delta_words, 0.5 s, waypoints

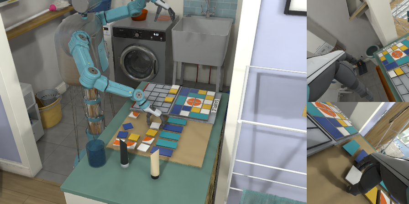R 1 1057 1469, 0 100 0, 96 0 -26, 64, tips 15 7 125, 21 86 126, 4 86 126. L 66 587 2004, 0 100 0, -100 0 4, 96, tips 15 12 123, 21 -106 124, 4 -106 125. Base. Camera 1084, -1 52 85, 100 1 0

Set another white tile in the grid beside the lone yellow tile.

R down 1 tipaway 0 close 22t500512500i500489500m501488500 L right 0 B500500500
